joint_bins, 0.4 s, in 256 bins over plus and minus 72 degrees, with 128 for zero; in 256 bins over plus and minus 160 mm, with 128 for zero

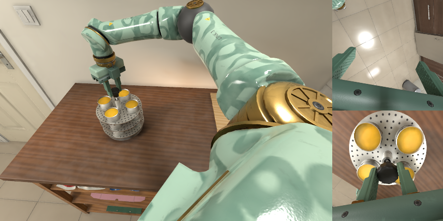R joints 105 46 -112 77 -107 93 3, 540 -332 229, 0 1 -100, -3 -100 -1, 33. L joints 134 24 -128 114 158 -113 108, 350 208 328, -19 48 -86, 4 88 48, 110. Torso joints 425. Base. Head -53 46. Camera 87 -65 614, 42 -56 -72, -80 -60 0

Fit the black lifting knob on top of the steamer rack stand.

126 128 128 127 128 126 129 56 128 128 128 128 128 128 128 255 128 128 128 128 128 128
